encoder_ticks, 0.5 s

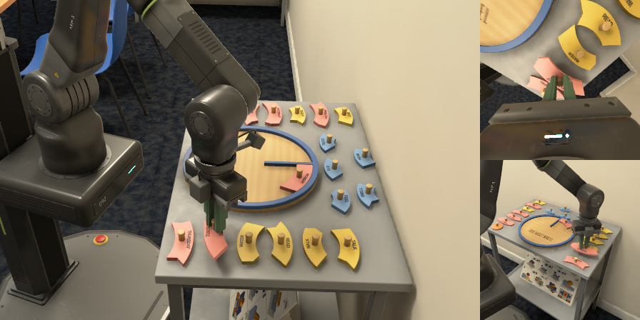R joints 12 34 95 0 51 -76, 485 -160 55, 0 0 -100, 89 -45 0, 12. Torso joints 361. Camera 747 -783 681, -27 77 -59, 94 34 2
2189,2438,3126,2049,2629,1187,12,361

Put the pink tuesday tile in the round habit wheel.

2123,2415,3118,2048,2660,915,8,361
